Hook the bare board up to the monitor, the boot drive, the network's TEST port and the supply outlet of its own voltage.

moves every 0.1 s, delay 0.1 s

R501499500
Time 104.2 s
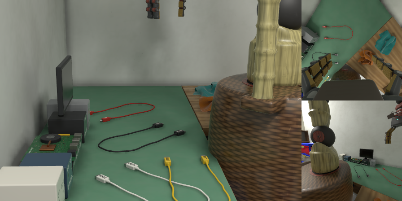C515 R515526623501600500568500573132e569407548

B496498500
R501498499 B485494500
B471488500
B458482500
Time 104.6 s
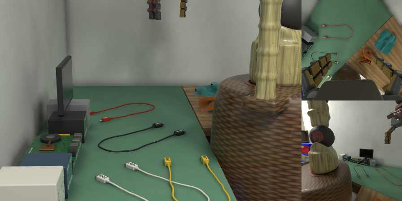C515 R517526621501600499568499573132e572407547

B451479500
B448478500
B451479500
B458483500
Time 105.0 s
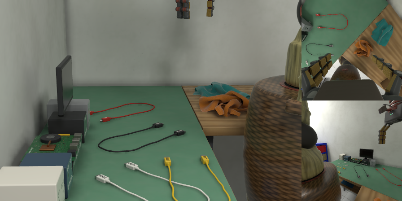C515 R541525613500600500568500573132e592407539

B470488500
B485493500
hold
hold
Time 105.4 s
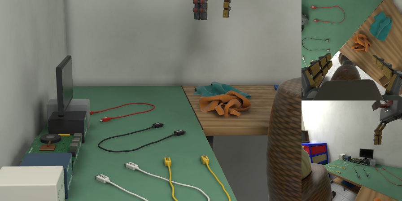C515 R552525609500600500568500573132e605407536

hold
hold
hold
hold
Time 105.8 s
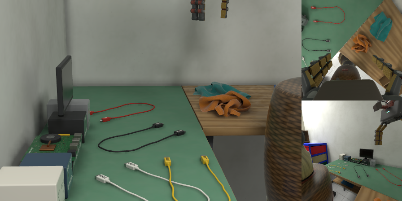C515 R550526610501600500568500573132e605407536

hold
hold
R494506494500504500460
R486513487500509500460
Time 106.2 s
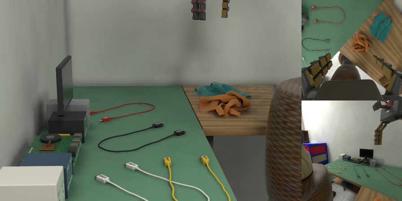C515 R550526610501600500569500573132e605407535

R477523479500516500460
R469531474500524501500
R464537471500531501460
R463539470500535501460
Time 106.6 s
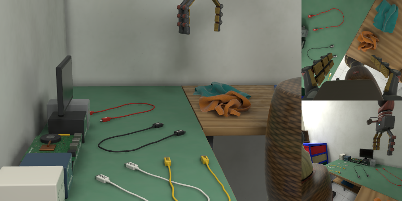C515 R539537601501600500586499550122e600409537

R463540470500539501460
R465542470500541502460
R466544472500542502460
R468546473500541502460
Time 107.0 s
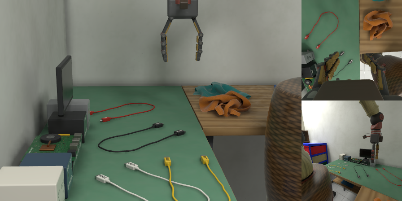C515 R523556588501600500600499494086e586414541

R469547475499540501465
R472549476499537501500
R475549480500532502500
R481546483500526502500
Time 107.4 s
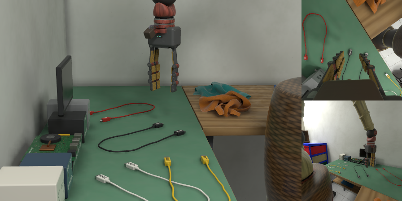C515 R509577578502600500581498442049e569425545

R487535489500519502500
R493524494500512501500
R497511497
R500503499
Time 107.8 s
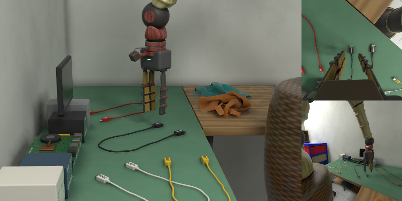C515 R504591574501600500565499424046e558434547

R501499500500500501500
hold
hold
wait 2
R502497500
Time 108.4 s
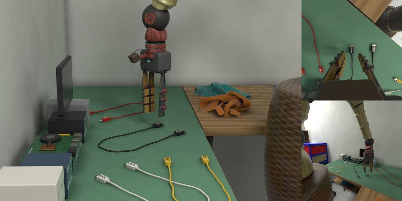C515 R504591573501600500564500424046e557435547

R503496500
hold
hold
hold
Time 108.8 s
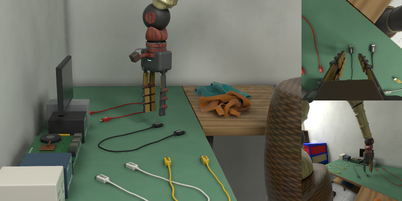C515 R504591573500600500564500424046e557435547

R501505500500500501486
R500512500
R501518500
R500518500
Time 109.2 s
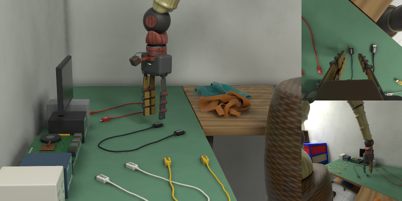C515 R504595574500600500564500424045e556437548

R501515500
R501509500
R502504500
hold
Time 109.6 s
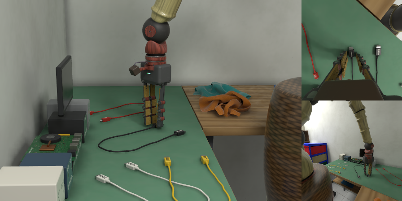C515 R504601573500600500564500424032e552441549

hold
R501499500
hold
hold
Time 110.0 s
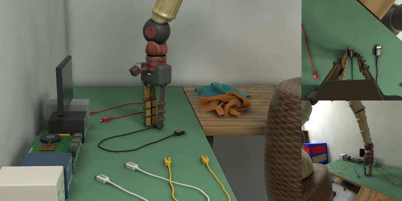C515 R504601573500600500564500424032e552441550

R501498500500500500468
hold
hold
hold
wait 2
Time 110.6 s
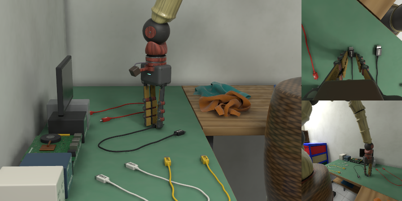C515 R504601573500600500564500424026e552442550

hold
hold
hold
hold
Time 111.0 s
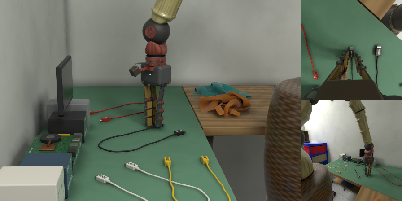C515 R504601573500600500564500424019e552442550

R501497500
R500488499500497500500
R499478498500492500500
R497471495500480500500
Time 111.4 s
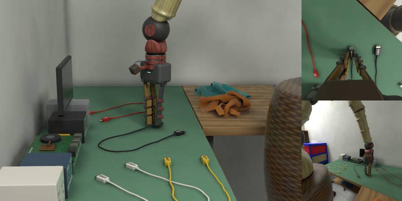C515 R503599573500600500567500426019e553441549

R495470493500469500500
R492474492500464500500
R491480490500465500500
R489485489500465500500
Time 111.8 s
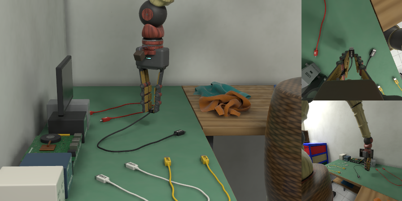C515 R501588570500600500592500462019e557434545

R488487488500464500500
R487491486500461500500
R486494484500458500500
R484496482500455500500
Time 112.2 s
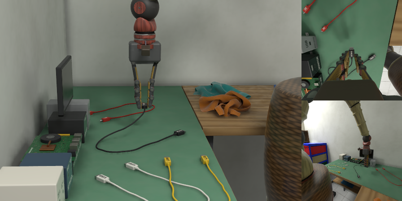C515 R495583565500600500599500517019e557432541

R482497482500452500500
R481498481500451500500
R481499481500451500500
R480501482500453500500
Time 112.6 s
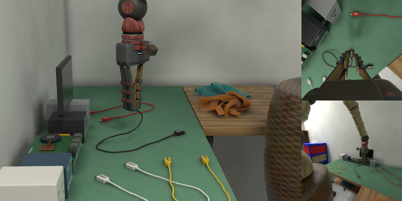C515 R486583557501600500564499577018e553434537

R477503484499455501500
R473508486499460501500
R470512489500467501500
R474513493500481501500
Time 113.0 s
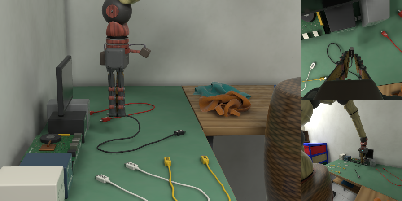C515 R475586550500600500507500600018e546439534

R480511497500493501500
R489506499
R495502500
R498500500
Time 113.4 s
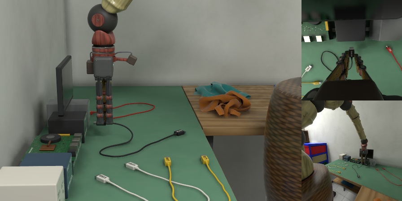C515 R467591549500600500495500600018e539446533

hold
R500499500
hold
hold
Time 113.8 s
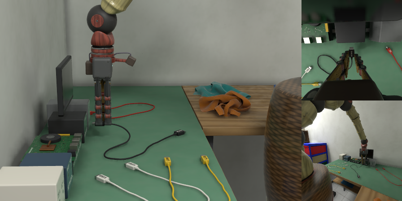C515 R466591549500600500495500600018e538446533

hold
R496498499
R491498498500499500500
R491498499
R493498500
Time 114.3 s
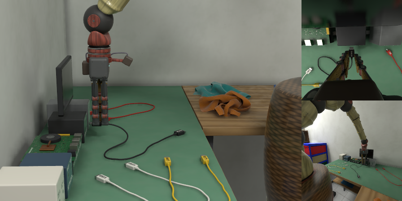C515 R463591548500600500494500600018e537448533

R494498500
R494497500
R492497499
R489497499
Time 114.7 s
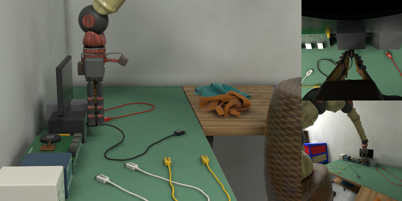C515 R461592548501600500494500600018e536449533

R488497500
R487497500
R489497500
R490497500
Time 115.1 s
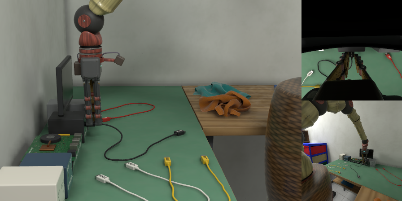C515 R459591548503600500494500600018e534451533

R494497500
R499497500
R502497500
R503497500
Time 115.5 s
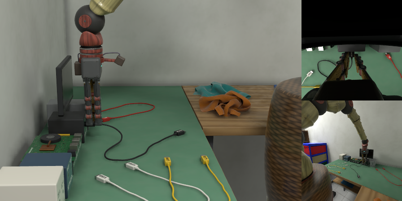C515 R459592548501600500494500600018e534451533

R503497500
hold
hold
R503497500500500500511
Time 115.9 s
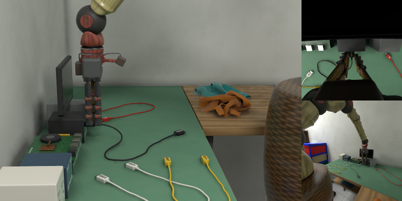C515 R459592548500600500494500600018e535450533

hold
hold
hold
hold
hold
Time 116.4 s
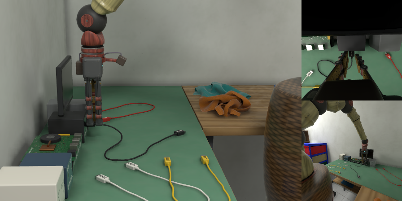C515 R460591548500600500494500600028e535449533

R505493500
R512484500
R522478502500504501500
R532479503500510500500
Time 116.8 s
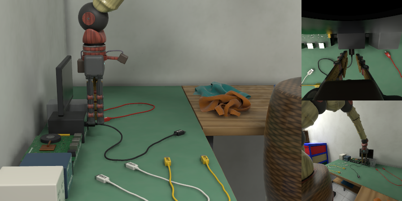C515 R462589548501600500494500600030e537447533

R538485504500522500500
R540493505500536500500
R539498506499546499500
R537499505499550499500
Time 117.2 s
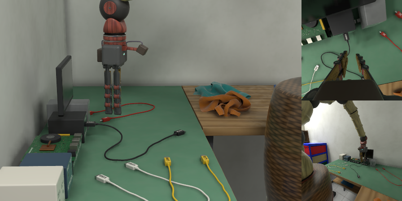C515 R477583550499600501526500597030e548437533

R535499505500552499500
R534500504500552500500
R533501504500552500500
R532502504500551500500
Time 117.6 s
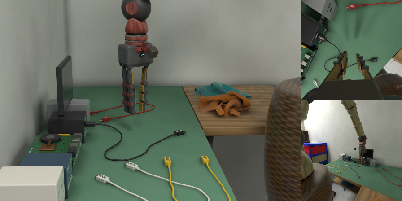C515 R491583552500600500585500552030e555432534

R532503504500551499500
R534505504499552499500
R534507505499550500500
R535509505500547500500
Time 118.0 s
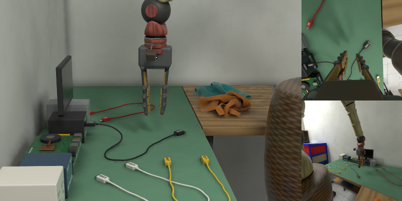C515 R505585554500600500598500479030e561429535

R532508504500540500500
R526508503500529499500
R517505503500517499500
R509502501500508500500
